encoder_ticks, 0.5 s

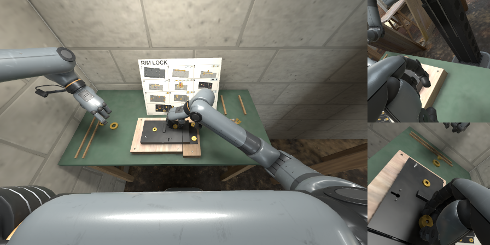R joints 24 30 -44 120 52 -72 -16, 443 36 928, 1 5 -100, 19 98 5, 14, tips 14 32 123, 25 64 125, 6 61 124, -13 40 62. L joints 98 90 -113 101 143 -79 -113, 438 354 1007, 0 0 -100, 56 83 0, 20, tips 17 -21 107, 26 -72 109, 6 -43 74, -13 -40 66. Torso joints 711. Base. Camera 121 -1 1453, 55 -1 -84, -1 -100 0
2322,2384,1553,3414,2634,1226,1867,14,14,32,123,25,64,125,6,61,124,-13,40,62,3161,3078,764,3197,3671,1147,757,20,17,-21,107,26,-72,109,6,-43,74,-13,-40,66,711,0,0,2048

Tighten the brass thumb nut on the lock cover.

2261,2350,1536,3448,2445,1224,2045,0,22,64,108,23,44,118,6,46,117,-13,41,58,3160,3076,764,3196,3671,1148,757,21,17,-21,107,26,-72,109,6,-43,75,-13,-41,66,712,0,0,2048
